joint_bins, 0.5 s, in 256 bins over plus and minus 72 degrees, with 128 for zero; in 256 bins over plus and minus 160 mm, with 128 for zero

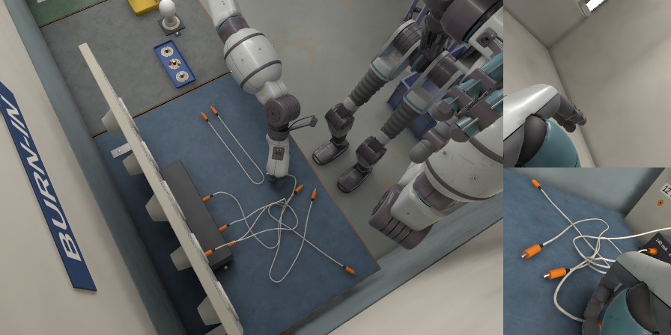R joints 91 42 -101 121 31 -52 56, 558 8 798, 0 1 -100, 74 67 1, 0, tips 24 49 132, 28 67 134, 9 54 83. L joints 93 15 5 128 18 -87 6, 640 270 1645, 96 -6 -27, -27 2 -96, 119, tips 21 14 152, 30 -130 154, 6 -130 154. Torso joints 481. Base. Camera 912 285 2021, -23 -27 -94, -79 62 2

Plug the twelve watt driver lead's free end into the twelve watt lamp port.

135 124 129 126 139 129 120 0 126 118 133 126 137 134 128 129 130 128 128 128 128 128 128 128 255 128 128 128 128 128 128 128 128 128 128 128 128 128
